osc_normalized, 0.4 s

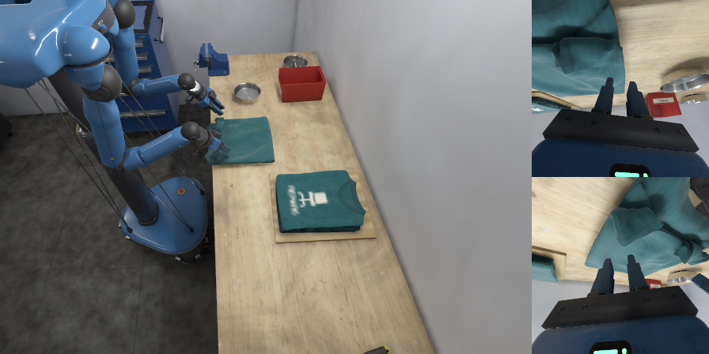R 418 -128 977, 53 27 -80, -57 81 -11, 27. L 416 121 979, 60 -1 -80, 23 96 16, 26. Base. Camera 438 -1027 1991, 11 57 -81, 99 -15 3

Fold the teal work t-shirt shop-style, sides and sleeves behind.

[-0.017, 0.004, -0.092, 0.188, -0.068, -0.076, 0.43, -0.019, 0.013, -0.104, -0.199, -0.136, 0.326, 0.45, 0.000, 0.000, 0.000]
